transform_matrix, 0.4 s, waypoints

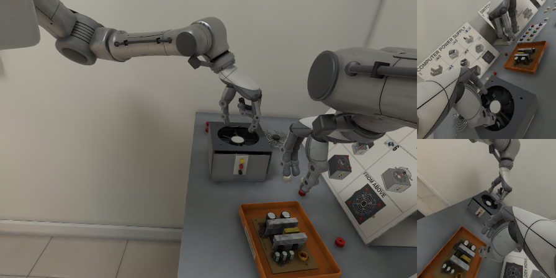R 402 -349 153, 0 0 -100, 62 79 0, 28, tips 15 28 134, 26 73 135, 7 73 135, -11 44 71. L 535 -136 131, 0 0 -100, -31 95 -1, 32, tips 13 -18 134, 16 -84 136, 7 -47 80, -11 -43 71. Base. Camera -1 -447 438, 69 52 -50, 63 -77 7
right matrix: -0.786 0.618 -0.001 0.402 0.618 0.786 0.003 -0.349 0.002 0.002 -1.000 0.153; gripper: 0.028; thumb: 0.015 0.028 0.134; index: 0.026 0.073 0.135; middle: 0.007 0.073 0.135; ring: -0.011 0.044 0.071
left matrix: -0.950 -0.312 0.002 0.535 -0.312 0.950 -0.005 -0.136 -0.001 -0.005 -1.000 0.131; gripper: 0.032; thumb: 0.013 -0.018 0.134; index: 0.016 -0.084 0.136; middle: 0.007 -0.047 0.080; ring: -0.011 -0.043 0.071
base: 0.000 0.000 0.000

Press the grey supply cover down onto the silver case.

right matrix: -0.786 0.618 -0.001 0.402 0.618 0.786 0.002 -0.349 0.002 0.001 -1.000 0.153; index: 0.026 0.074 0.135; middle: 0.007 0.072 0.135
left matrix: -0.950 -0.312 0.002 0.543 -0.312 0.950 -0.004 -0.180 0.000 -0.005 -1.000 0.131; gripper: 0.024; thumb: 0.014 -0.022 0.134; index: 0.016 -0.076 0.136; ring: -0.011 -0.043 0.072
